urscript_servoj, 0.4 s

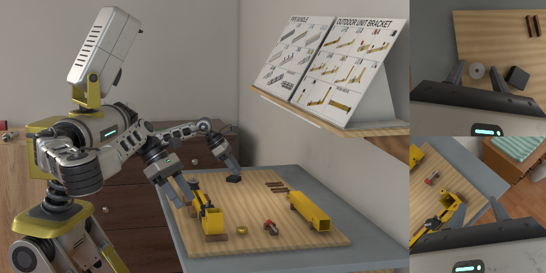R joints 90 51 -80 140 -119 100 92, 398 -174 946, 60 -8 -80, -14 -99 0, 56. L joints -30 53 46 108 -116 71 -4, 370 550 831, 59 7 -80, 12 -99 0, 57. Torso joints 319. Base. Camera 861 -1573 1431, -27 94 -21, 96 28 -1
servoj([1.5767, 0.8947, -1.3943, 2.4472, -2.0790, 1.7375, 1.6085]) # right
rq_move(125) # right
servoj([-0.5311, 0.9244, 0.8085, 1.8806, -2.0184, 1.2393, -0.0633]) # left
rq_move(123) # left
set_torso([0.319])
set_base([0.000, 0.000, 0.0000])

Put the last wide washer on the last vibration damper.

rq_move(196) # left
set_base([0.000, 0.000, 0.0002])
